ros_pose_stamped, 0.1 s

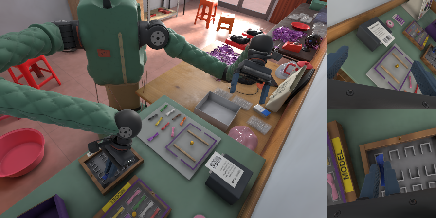R 763 5 52, 27 -37 -89, -80 -60 1, 11. L 616 519 234, 75 -40 -53, -32 -92 24, 110. Camera 1037 120 655, -67 14 -73, 15 99 6
right_pose: {position: {x: 0.7633, y: 0.0053, z: 0.0518}, orientation: {x: 0.869, y: -0.433, z: 0.212, w: 0.110}}
right_gripper: {position: 0.0108}
left_pose: {position: {x: 0.6158, y: 0.5194, z: 0.2341}, orientation: {x: 0.869, y: -0.089, z: 0.450, w: 0.185}}
left_gripper: {position: 0.1100}

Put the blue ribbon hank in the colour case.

right_pose: {position: {x: 0.7639, y: 0.0052, z: 0.0484}, orientation: {x: 0.869, y: -0.433, z: 0.212, w: 0.110}}
right_gripper: {position: 0.0000}
left_pose: {position: {x: 0.6158, y: 0.5196, z: 0.2341}, orientation: {x: 0.869, y: -0.089, z: 0.449, w: 0.185}}
